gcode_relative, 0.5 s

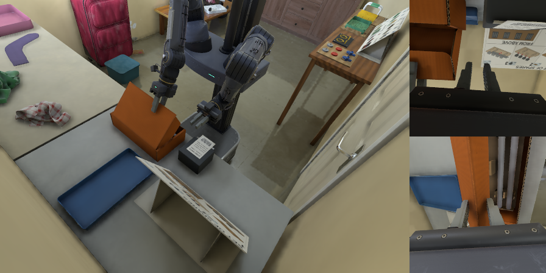R 542 46 180, 42 0 -91, -91 0 -42, 32. L 469 203 149, 99 -1 -13, 2 100 4, 20. Base. Camera 1028 587 868, -56 -33 -76, -63 77 13

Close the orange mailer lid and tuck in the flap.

T1 G91 G1 X-6.2 Y-0.1 Z-6.3 A0.4 B-3.7 C0.0 S31.1
T2 G91 G1 X-4.6 Y18.5 Z12.2 A3.2 B1.2 C-0.2 S20.3
